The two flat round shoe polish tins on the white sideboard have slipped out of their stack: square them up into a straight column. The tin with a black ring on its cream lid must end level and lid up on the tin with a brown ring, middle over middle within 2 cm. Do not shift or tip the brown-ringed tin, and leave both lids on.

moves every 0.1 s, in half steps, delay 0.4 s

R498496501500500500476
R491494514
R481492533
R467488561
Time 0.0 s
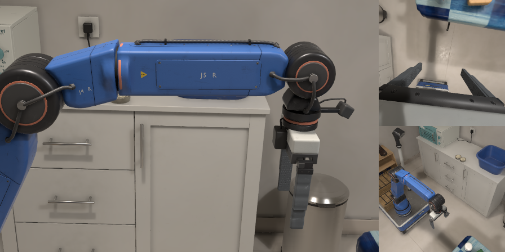C523 R557640472500600500500500400128

R452484584
R441484599
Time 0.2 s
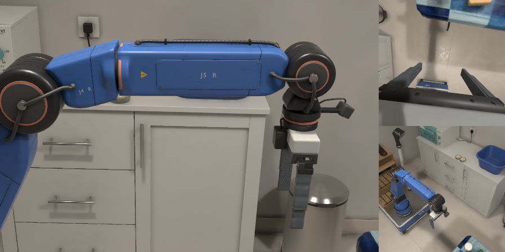C523 R557640472500600500500500400128

R436482602
R437484599
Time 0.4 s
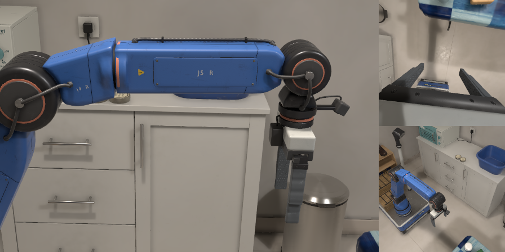C523 R555639476500600500500500400104

R434484598
R433484596
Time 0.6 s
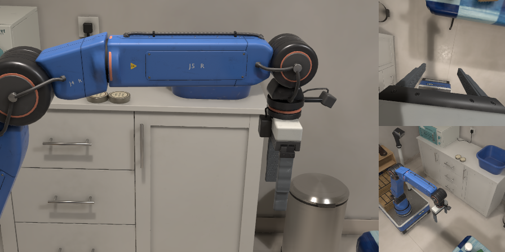C523 R550638485500600499501499400104

R431486596
R431486596
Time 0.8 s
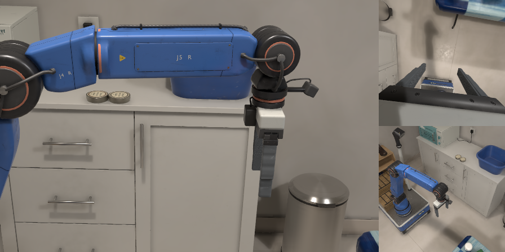C523 R544637495500600499500499400104

R431488596
R431486596
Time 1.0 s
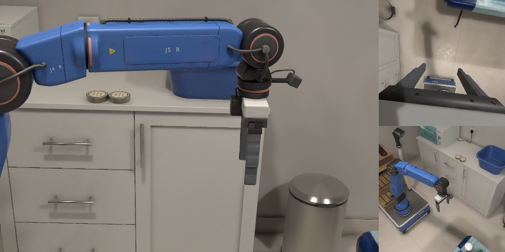C523 R537636504500600499500499400104

R431488596
R432488595
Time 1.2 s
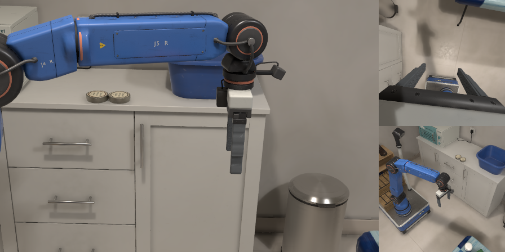C523 R530635514500600499500499400104

R432488593
R432488595
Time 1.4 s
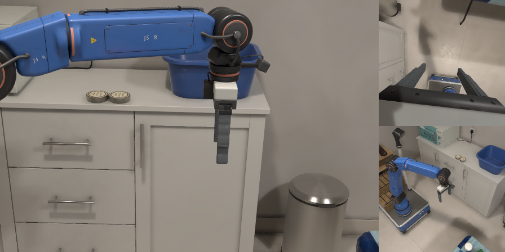C523 R523634523500600499500499400104

R431490596
R432490597
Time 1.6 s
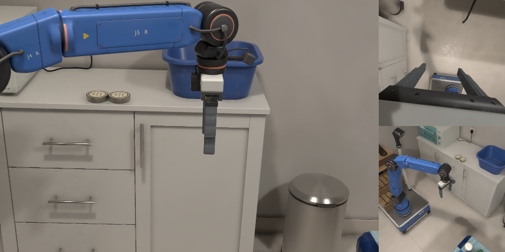C523 R517633533500600499500499400104

R433490596
R436490597
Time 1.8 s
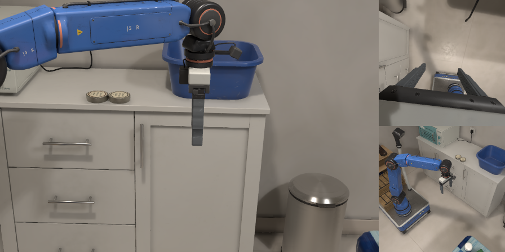C523 R510632542500600499500499400104

R436492597
R436494597
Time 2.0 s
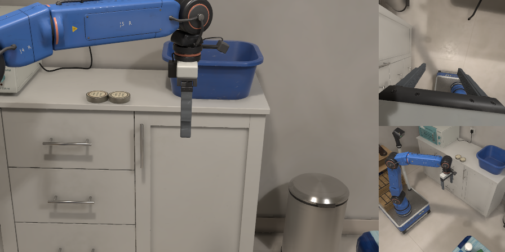C523 R503631552500600499500499400104

R437494599
R440494600
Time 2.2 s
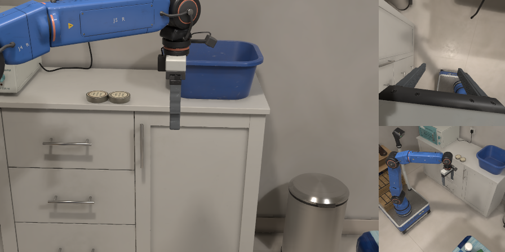C523 R496631562500600499500499400104

R441496602
R443496602
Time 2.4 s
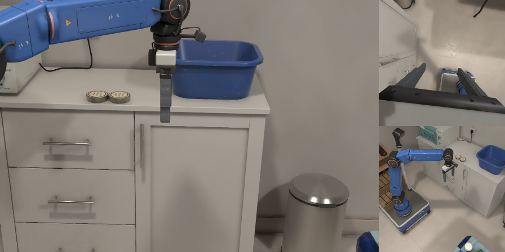C523 R490630571500600499500499400104

R444498604
R446498603
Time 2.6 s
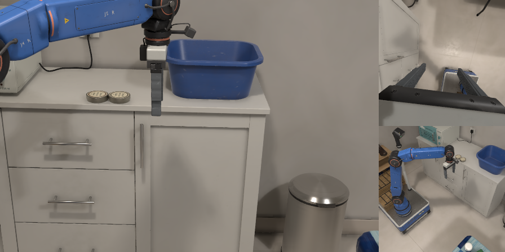C523 R484630581500600499500499400104

R449500604
R451500605
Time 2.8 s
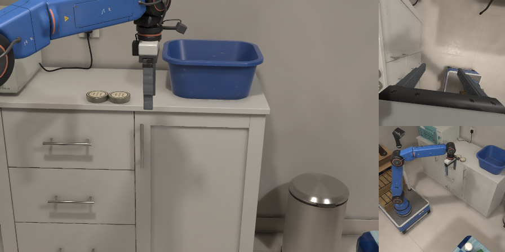C523 R478630591500600499500499400104

R454502606
R457502607
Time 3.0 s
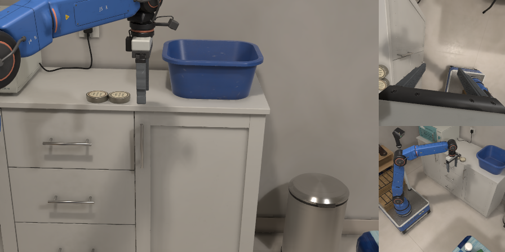C523 R473630602500600499500499400104

R460504607
R463506610
